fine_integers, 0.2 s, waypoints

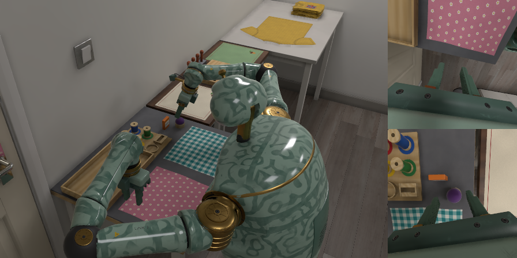R 571 -371 81, 31 7 -95, 20 -98 0, 59. L 433 181 132, -1 1 -100, -100 1 1, 36. Base. Camera -88 808 1004, 36 -71 -60, -89 -45 1
57118,-37081,8096,-30502,-3004,-4999,5880,43279,18140,13163,-22151,22266,171,3557,0,0,0

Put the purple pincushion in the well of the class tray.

57082,-37123,7129,-30509,-2988,-4993,5880,43291,18158,13154,-22151,22267,169,3557,3,3,2
